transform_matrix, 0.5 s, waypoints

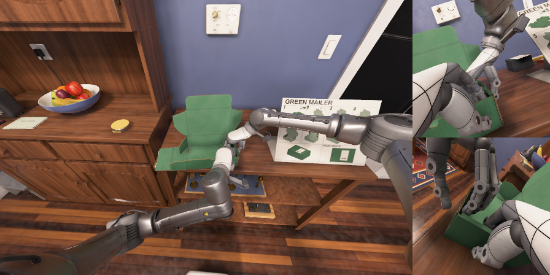R 665 -92 823, 0 0 -100, -6 100 0, 4, tips 17 39 134, 25 58 135, 7 60 133, -11 63 131. L 589 -80 861, 51 -33 -79, -85 -6 -52, 27, tips 15 -28 134, 23 -68 134, 7 -73 135, -12 -74 131. Base. Camera 163 6 1366, 74 5 -66, 7 -100 0
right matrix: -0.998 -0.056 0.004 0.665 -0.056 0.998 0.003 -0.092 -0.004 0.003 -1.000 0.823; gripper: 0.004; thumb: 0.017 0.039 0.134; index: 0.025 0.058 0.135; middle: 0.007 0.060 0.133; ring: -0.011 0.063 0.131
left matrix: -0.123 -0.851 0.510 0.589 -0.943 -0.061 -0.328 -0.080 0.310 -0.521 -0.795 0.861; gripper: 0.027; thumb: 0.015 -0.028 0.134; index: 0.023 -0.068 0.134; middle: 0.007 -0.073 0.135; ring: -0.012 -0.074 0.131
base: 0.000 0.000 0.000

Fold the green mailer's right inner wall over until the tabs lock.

right matrix: -1.000 -0.008 -0.003 0.648 -0.008 1.000 0.002 -0.102 0.003 0.002 -1.000 0.821; gripper: 0.000; thumb: 0.021 0.073 0.117; index: 0.021 0.036 0.123; middle: 0.005 0.048 0.127; ring: -0.011 0.058 0.129
left matrix: -0.102 -0.883 0.459 0.587 -0.938 -0.067 -0.339 -0.038 0.330 -0.465 -0.821 0.926; gripper: 0.030; thumb: 0.015 -0.027 0.134; index: 0.025 -0.073 0.134; middle: 0.007 -0.075 0.135; ring: -0.012 -0.075 0.131
